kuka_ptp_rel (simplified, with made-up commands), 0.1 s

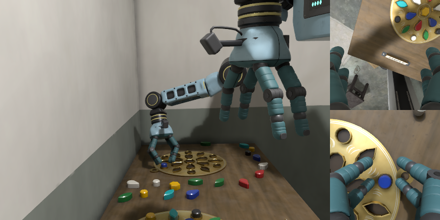R joints 14 23 30 51 33 -90 -38, 384 -445 41, 3 42 -91, 100 -5 1, 33, tips 19 -25 131, 19 24 131, -19 24 131, -19 -25 131. L joints 73 43 -83 110 -103 90 -24, 431 136 289, 0 0 -100, 0 -100 0, 112, tips 19 66 131, 19 -66 131, -19 -66 131, -19 66 131. Torso joints 871. Base. Camera 702 488 374, -33 -93 -15, -94 33 -4

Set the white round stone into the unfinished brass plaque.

R: PTP_REL {A1 -0.88, A2 -1.38, A3 0.23, A4 3.90, A5 -0.23, A6 -1.34, A7 3.01}
